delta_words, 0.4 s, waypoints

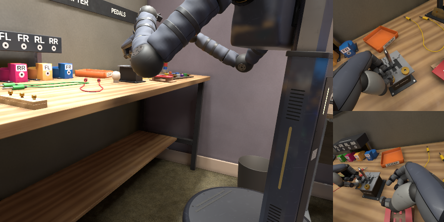R -34 -13 1229, -33 58 -75, -92 -1 40, 17, tips 15 25 125, 15 69 125, 6 44 74, -10 40 66, -21 39 60. L -130 37 1087, 17 94 29, 86 1 -52, 0, tips 18 -49 119, 15 -66 126, 6 -44 74, -10 -40 66, -22 -39 59. Base. Camera 882, 1 22 97, 100 -7 0

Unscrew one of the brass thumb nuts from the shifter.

R left 1 down 1 away 1 tipaway 0 close 1t500500500i499500500m500500500r500500500l500500500 L right 3 down 13 away 1 tipnear 1 cw 1 tipright 1t497508505i500502500m500500499r500500500l501500500 B500500500
